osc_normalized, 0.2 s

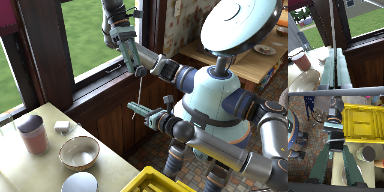R 365 -164 372, 17 60 -79, 98 0 21, 29. L 378 -166 217, -3 -99 -12, -98 6 -21, 3. Camera 877 298 792, -61 -50 -61, -65 76 3

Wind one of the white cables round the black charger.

[-0.065, 0.006, -0.038, -0.013, 0.020, 0.046, 1.00, 0.222, 0.005, 0.099, -0.018, -0.589, 0.069, 0.84]
